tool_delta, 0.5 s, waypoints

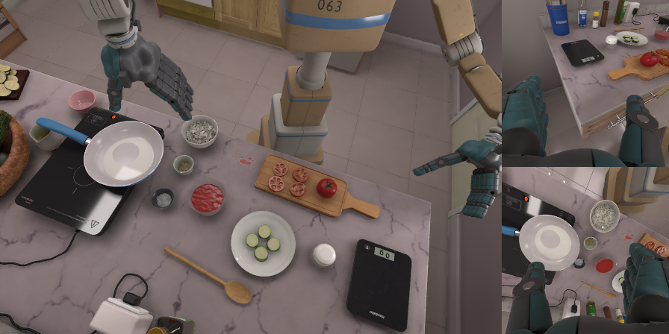R -234 566 493, 5 100 -3, 100 -5 6, 156, tips 0 -96 181, 43 93 184, 14 93 184, -14 93 184, -43 93 184. L 654 771 354, -61 52 -60, -71 -3 70, 156, tips 0 97 180, 43 -93 183, 14 -93 183, -14 -93 183, -43 -93 183. Camera 879, 4 88 48, 100 -5 0

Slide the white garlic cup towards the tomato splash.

R485599650482477502500t500500500i500500500m500500500r500500500l500500500 L500500499500500500500
